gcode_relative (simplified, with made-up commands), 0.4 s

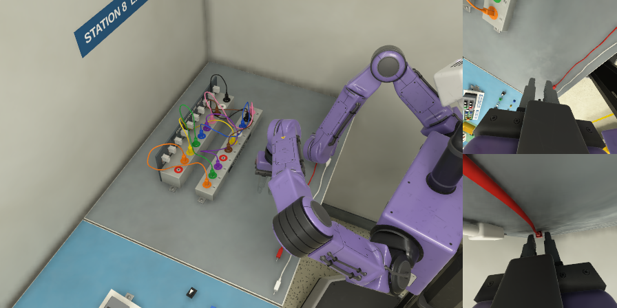R 432 -253 22, 16 -81 -57, 98 20 -1, 21. L 440 157 171, 8 19 -98, -82 -55 -17, 21. Base. Camera 100 775 1149, 39 -52 -76, -80 -60 0

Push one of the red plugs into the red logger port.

T1 G91 G1 X0.3 Y-1.4 Z-1.9
